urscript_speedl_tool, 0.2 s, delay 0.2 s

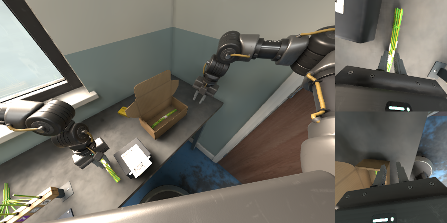R 169 432 458, -17 98 8, 83 19 -52, 28. L -286 538 153, 15 98 -15, -68 -1 -73, 17. Base. Head -9 49. Camera 554, 0 76 65, 100 0 0

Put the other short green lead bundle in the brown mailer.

speedl(in_tool([0.000, 0.000, 0.000, 0.00, 0.00, 0.00]), a=5) # right
rq_move(189) # right
speedl(in_tool([-0.009, -0.035, -0.206, 0.09, 0.00, -0.33]), a=5) # left
rq_move(226) # left
set_base([0.000, 0.000, 0.00])
set_head([0.00, 0.00])
